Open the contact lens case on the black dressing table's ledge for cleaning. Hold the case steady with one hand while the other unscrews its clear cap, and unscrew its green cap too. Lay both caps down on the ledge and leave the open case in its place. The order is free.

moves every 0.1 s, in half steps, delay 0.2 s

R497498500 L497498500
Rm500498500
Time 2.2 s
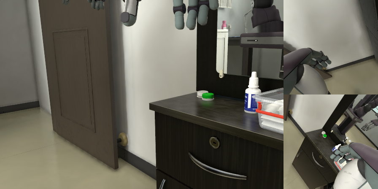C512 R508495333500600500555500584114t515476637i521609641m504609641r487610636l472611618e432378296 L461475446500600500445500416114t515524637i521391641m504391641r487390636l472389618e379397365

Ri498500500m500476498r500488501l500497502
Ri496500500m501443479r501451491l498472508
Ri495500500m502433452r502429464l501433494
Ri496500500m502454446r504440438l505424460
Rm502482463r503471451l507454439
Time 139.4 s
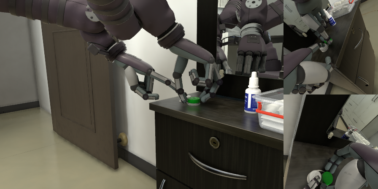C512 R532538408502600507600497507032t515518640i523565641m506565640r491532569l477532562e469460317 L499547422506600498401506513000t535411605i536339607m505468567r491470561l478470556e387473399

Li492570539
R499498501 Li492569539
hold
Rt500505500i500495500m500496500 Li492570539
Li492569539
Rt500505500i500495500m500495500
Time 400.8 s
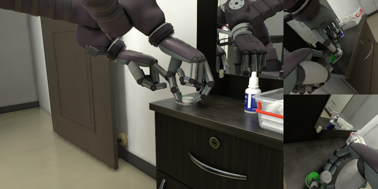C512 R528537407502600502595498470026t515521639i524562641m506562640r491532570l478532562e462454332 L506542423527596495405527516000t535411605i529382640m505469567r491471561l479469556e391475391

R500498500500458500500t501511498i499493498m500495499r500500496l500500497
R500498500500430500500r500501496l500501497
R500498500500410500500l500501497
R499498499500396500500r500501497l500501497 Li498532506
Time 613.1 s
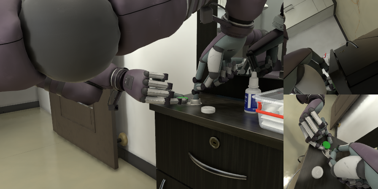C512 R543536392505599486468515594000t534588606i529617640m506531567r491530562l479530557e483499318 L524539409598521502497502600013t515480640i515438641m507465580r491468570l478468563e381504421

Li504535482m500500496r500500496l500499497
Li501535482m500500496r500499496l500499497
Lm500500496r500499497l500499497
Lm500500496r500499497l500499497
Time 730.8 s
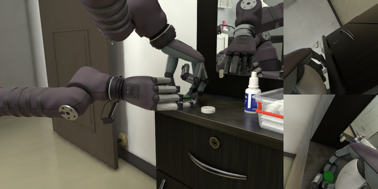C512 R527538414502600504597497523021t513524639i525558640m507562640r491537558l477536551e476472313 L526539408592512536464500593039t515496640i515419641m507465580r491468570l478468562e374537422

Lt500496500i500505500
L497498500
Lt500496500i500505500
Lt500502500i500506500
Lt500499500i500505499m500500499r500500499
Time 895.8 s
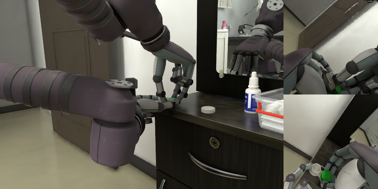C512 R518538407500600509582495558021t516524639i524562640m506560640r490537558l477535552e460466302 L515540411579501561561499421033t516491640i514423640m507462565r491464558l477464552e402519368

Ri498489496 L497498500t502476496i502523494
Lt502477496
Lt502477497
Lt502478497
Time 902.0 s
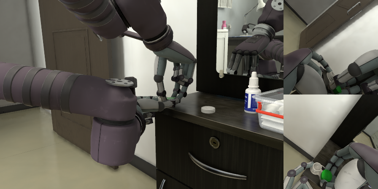C512 R518538407499600509574495567020t519525639i524562640m505559640r491537557l477535552e461468300 L515540410579500561561496421033t517490640i514423640m507462565r491464558l477464552e402520367

hold
Rt496539484m500482492
hold
Lt503458488
R493504499500494500500
R491504498500490500500t496539484
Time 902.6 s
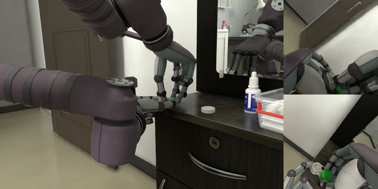C512 R518538407499600509574495567020t517526639i525562640m506559640r491537557l477535552e461468300 L516540410579500561561496421033t516490640i514423640m507462565r491464558l477464552e402520367

R491504498500486500500
R491502498499484501500
R490502499499484501500t505536485i495476490m500485493
R491502498499484501500 Lt503463490
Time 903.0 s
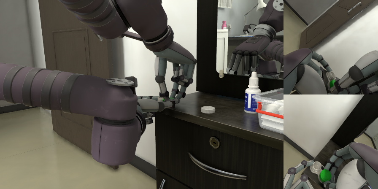C512 R517538407499600509571495570015t509528638i525562640m506555639r491537557l477535552e461468299 L515540411579500562561496421030t516486639i514422640m507462565r491464558l477464552e402520366

R491502498500482500500
R491502498500484500500t506536485i497474489m499488494
R492502500500488500500 Lt502465491
Li506546483
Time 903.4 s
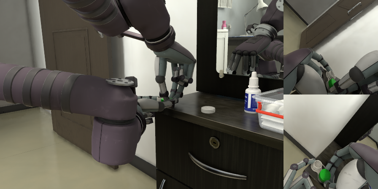C512 R517538406498600508566495575015t510529638i523562640m507555639r491537557l477535552e461469298 L515540411579500562561496421028t516485638i514421640m507462565r491464558l477464552e402520366

Rt507534486 L501504501
hold
Rt508533487
Lt503466492
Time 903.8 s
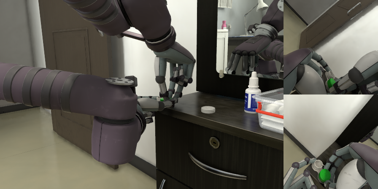C512 R517538406498600508563495577015t510529638i526562640m507556639r491537557l477535552e462470297 L515540411579500561561496421028t515484638i512421640m507462565r491464558l477464552e402520367

Rt509532487i493475489m499488494
hold
Lt502466491
R496502499t511535486i497474489m499485493
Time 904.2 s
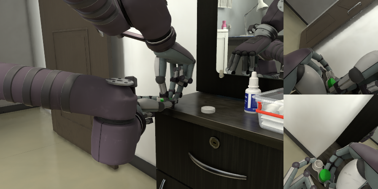C512 R517538407498600508563495577016t509529638i523562640m507557640r491537557l477535552e462470297 L515540411579500561561495421028t515484638i513421640m507462565r491464558l477464552e402520367

R497498500500500500500 L497498500500500500500
hold
R497498500t512535485m498484492
Li506547483
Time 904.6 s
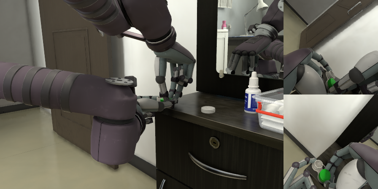C512 R517538406498600509563494578017t510528638i523562640m507557640r491537557l477535552e462470297 L515540411579500561561496421028t514485638i513420640m507462565r491464558l477464552e402519367

R497498500 L497498500500500500500
Li505549481
hold
Rt512536485i496474488
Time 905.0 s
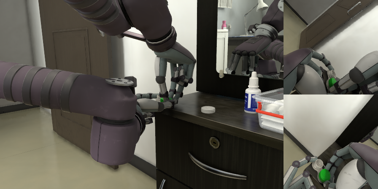C512 R517538406498600509563494578017t511528638i524562640m506558640r491537557l477535552e462470297 L515540411579500561561496421028t514485638i521421641m507462565r491464558l477464552e402519367

R497496500 Lt504466492
R499498499
Rt513537484
hold
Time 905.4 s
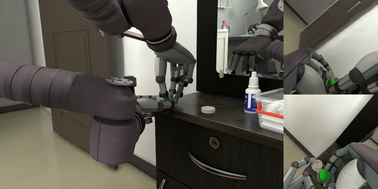C512 R517538406498600509563495578017t511528639i525562640m506558640r491537557l477535552e462470297 L515540411579500561561496421029t514485638i514421640m507462565r491464558l477464552e402519368

R497498500
Rt508523493i496484494m499490496 Lt502479496i503531492
R494500500500500500500t501504499i499497499m500498499 L500502500499500499500t500496500i500506500
R493502499499500501500t500498500i500502500m500502500 L503504500496500499500t500501500i500498500
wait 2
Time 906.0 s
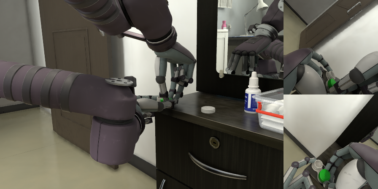C512 R517538407498600509563495578019t511526639i524563640m507559640r491537557l477535552e462470297 L515540411579500561561496421031t514487639i514420641m507462565r491464558l477464552e402519368

R497500500t504499501i499500500r500497506l501498505
R500500500500500500500t505504500i499498500m500497499r500495512l501496510 L499502499500502500500i499501500
Rt505508499i499497499m500496498r500497508l501498507
Rt503512498i499496499m500494498r500501500l500501500 Li499502500
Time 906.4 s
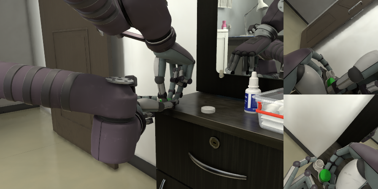C512 R516538406497600508563495578024t511524639i524564640m507561641r491536558l477535553e462470297 L516540411579500561561495421032t514487638i515418640m507462565r491464558l477464552e402519367

Rr500501496l500501497
Rt502511497i499496499l500501497
Rr500501497l500501497 Lt501499500i499502499
Rt502510498r500501497
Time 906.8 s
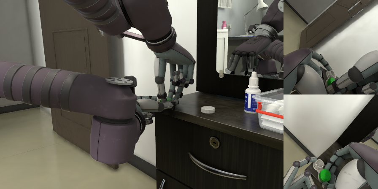C512 R516539406497600508562495578022t512525639i524563640m507561640r491534564l478533557e462471297 L515540411580500561560495421032t514487638i515418641m507462565r491464558l477464552e402519368

R497498500 Li499503499
Rt502510498r500501497l500501497
Li498503500
Lt501498499
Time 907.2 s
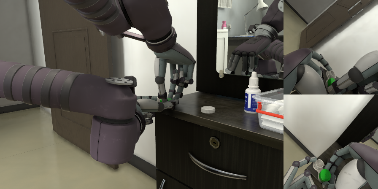C512 R516539406497600508562495578022t512525639i524563640m507560640r491535561l478534555e462471297 L516540411580500561560495421032t514487638i515418640m507462565r491464558l477464552e402519368

Lt501497499
hold
Rt502510498r500501499
Li499504499
L497498500500500500500
Lt500499499
hold
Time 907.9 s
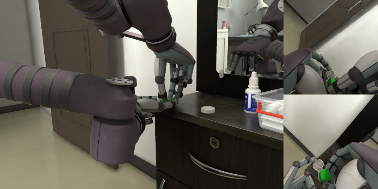C512 R516538406497600508562495578022t511525639i524563640m507560640r491537557l478535552e462470297 L515540411580500561561496421031t514486637i514419640m507462565r491464558l477464552e402519368

hold
Lt500499500
hold
Lt500499500
Rt501510498m500495498 Li499504500
Lt501516501i499493500m500502504r500502503l501502503
Lt501529501i499482500m500501507r500502506l501503506
Rt501506499i500498500m500497499 L497498500500500500500t502529500i500479500m500502513r500502506l501503507
Rm500499500 Lt501512500i502487500m500500511r500501507l500501506
Rt501506498i499496499 Lt500499500i502501500m500500509r500502506l500501505
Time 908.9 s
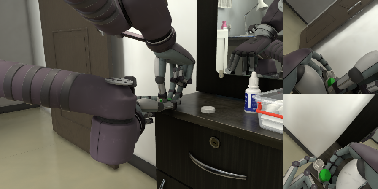C512 R516539406497600508562495578019t511527639i524563640m507558639r491537557l478535552e462470297 L515540411580501561561495421057t515507639i513407640m507464570r491466562l478467556e402519368

Rt502505499i499496499m500501501 Li501507500m499499509r500502505
Rm500500501r500500501 Lm499500508
Rt502506499i499495499m500499500
Rt501506499m500499500
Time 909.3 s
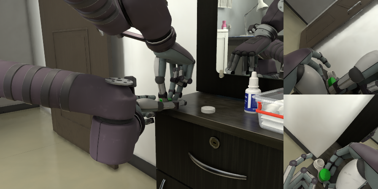C512 R516538406497600508563495578019t511527639i524564641m507558640r491537557l478535552e462470297 L515540411579500561561496421063t515512639i515403640m507464582r491468569l478468562e402518368

hold
Rt501507499r500500499 L500498503
L501498501m501500502
Rt501506499i500496499 L503498500499500499500
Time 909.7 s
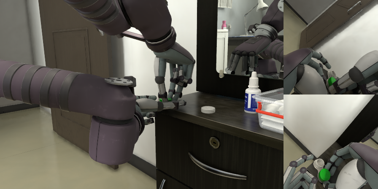C512 R516538406497600508563495578019t511527639i524564641m507558640r491537558l478535552e462470297 L515540410580501561561496421061t515511639i515406640m506465584r491468570l478468562e402518368

Rt502504499i500497499m500500501r500499501l500500501 L503496497m501500501
Rt502503499r500499502l500499502 L504496496
Rt502502500r500498504l500499503 L503494494m500501500
Rt502502500i499498500r500498504l500498503 L500494494m500501499
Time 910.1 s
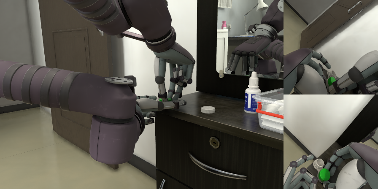C512 R516538406497600508563495578020t512527639i525564641m507559641r491536559l478535553e462470297 L515540410579501561561495421061t515511639i515406640m507465584r491468570l478468562e402519367

Rt502502500r500498504l500499503 L494494492m499501498
R500498500m500501500r500499503l500499503 L485494487m499500497
R503498503t501502500r500499503 L474494481m500499497
R506500505l500499502 L465494476m500499498
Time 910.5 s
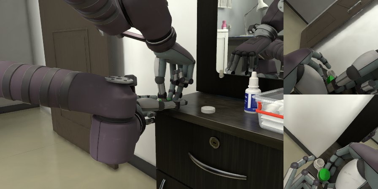C512 R516538406497600508563495578021t513526639i525564641m507559641r491533563l478533556e462470297 L515540409580501561561495421060t515511639i515406640m507466582r491468570l478468562e402519367

R510500509m500499499r500500502 L460494472
R515500511t501502499l500499502 L460494472
R518500513r500500502 L460494472
R519500515 L460494472
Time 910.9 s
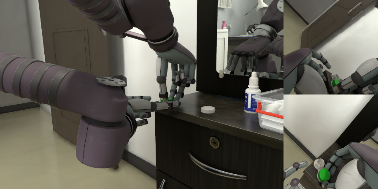C512 R518538407497600508563495578022t513525640i524564641m507559640r491533566l478532559e463471298 L510539405580501560560495420061t515511639i515406640m506465580r491468570l478468562e401512371

R519498515t500505499i499497499m500499499 L463494472
R518498513t500509499i499495499m500497499r500501497l500501498 L466492475
R513498512t500511498m500496499l500501497 L471494479
R510498509t500509498m500497499r500501497 L475494483
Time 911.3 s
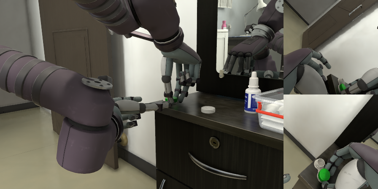C512 R521539410497600508563496578021t513525639i524563641m506558640r491533567l478532560e466474300 L505538401580501560560495420061t515511639i515406640m506465580r491468570l478468562e400506374

Rt500508498r500501497l500501497
R503498503t499506499i499496499m500499500r500501497l500501497 L491498495
Rt500504499m500500501r500501497 L496498499
Rt501503499i499497499m500502501
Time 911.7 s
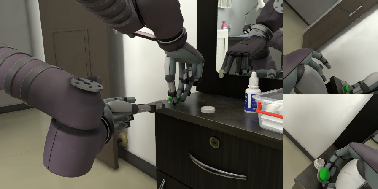C512 R523538411497600508563495578018t512527639i524564641m506556639r491535562l478534555e467476302 L501538398580501561561495421061t515511639i515406640m506465580r491468570l478468562e399503375

Rt502502500r500499501l500500501
Rr500499502l500500502 Lt500497500i500502500
Rt501501500i500499500m500501501r500500501l500500501 L492496509500506500500t500485500i500512500
Rt499500500i501500500m500499500r500501499l500500499 L483494525500514500500i500512500
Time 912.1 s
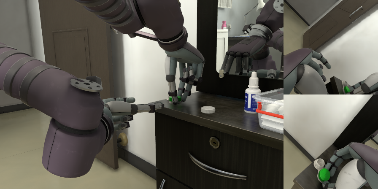C512 R523538411497600508563495578020t513526640i524564641m506557639r491534562l478534555e467476302 L501538398579501561561495421060t515510639i515406640m506465580r491468570l478468562e399503375

R497496500t499498500i500502500m500502500 L470492545501524501500t500487500i501512500
Rt499496500i500505500m500504500 L458492562503534503500t500489500i501512500
R497490500t501489500i499510500m500512501r500499502l500499502 L450492573502540504500t500491500i500512500
R499484499t502490500i499509500m500511501r500498505l500498505 L446492578502544504500i500505500
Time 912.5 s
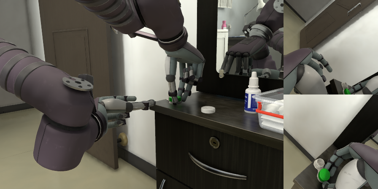C512 R523538411497600508563495578022t512525640i524565641m506558639r491535561l478534555e467476302 L499537402584501554554495416038t515495639i515419640m506465580r491468570l478468562e396499381

R499476499t503493500i499502500r500498506l500499506 L444492579500544506500t500496500i500505500
R497472500501498501500t502498500i500497499r500498506l500499505 L444492579500546506500t500506501i500502500
R497472503503498506500 L449492580502546507500t500501500i500509498m500500498r500499498l500500499
R497478503503496508500i500498500 L454492580503546506500t500499500i500501500m501500500r500500501l500500501
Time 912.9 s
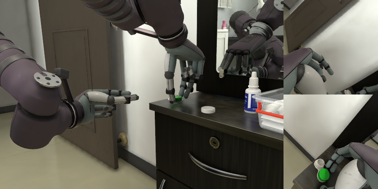C512 R523536411497600508563495578042t514515640i523573641m506569640r491533567l478532560e467475302 L491536413595502532532497405025t515487639i515429641m506465580r491468570l478468562e384485398

R497484503503496511500i500499500r500500501l500500501 L482494576503546506500t500498499i500501500m500500501r500500501
R496486504505496513500 L519498571502544504500t500492499i500504499m500500499r500500499l500500499
R497488503505496513500r500500501 L553500567500544506500t499500500i500499500m499500500r500500501l500500499
R497488503505496513500 L571500565500544506500t500495500i500504499m500500499r500500499
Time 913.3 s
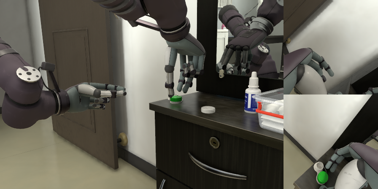C512 R522533412492599510561497579040t515514640i524570640m506570640r491532570l478532562e468477302 L487536426600505504504499400023t515487639i515434640m507465580r491468570l478468563e367476413

R497488503503496511500 L578500566503546506500t500501501i500495502m500500501r500500501l500500501
R497492503502496510500 L581500565503546506500i500497501
R497492503502498507500 L580500564503544506500i500496501
Re509514502 L575500560503542506500
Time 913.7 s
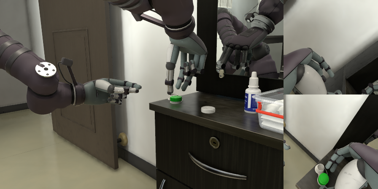C512 R522532412485598512560499580040t515514640i524570640m506570640r491532570l478532562e469479302 L497536433598508482482499402020t515484640i515433640m506465579r491468570l478468562e366480418

L566500555502536504500
L555500547503530503500
L539498535501520501500
hold
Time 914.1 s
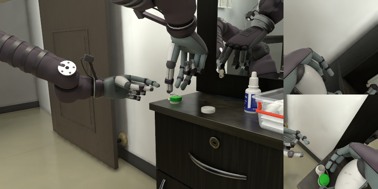C512 R522531413483598512559500581040t515514640i524570640m506570640r491532570l478532562e471481303 L509537441591511460460500408022t515485640i515431641m506465580r491468570l478468563e367491424

hold
hold
L500498500
hold
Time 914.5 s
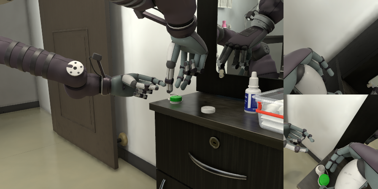C512 R522531413483598512559500581040t515514640i524570640m506570640r491532570l478532562e471481303 L513537445588512454454500411022t515485640i515431641m506465580r491468570l478468563e369499427

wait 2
Rt500498500i500502501m500499500
Rt500490502i498513503m499487492
Rt500476501i495527502m499470470
Rt500467498i494534499m500468456
Rt500472496i493526497m502481453
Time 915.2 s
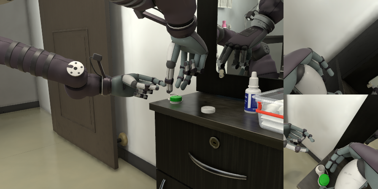C512 R522531413483598512559500581046t514508641i523578643m506561635r491532570l478532562e471481303 L513537445588512454454500411022t515485640i515431641m506465580r491468570l478468563e369499427

Rt501483496m501493474
Rm500500486
Rm500500494
hold
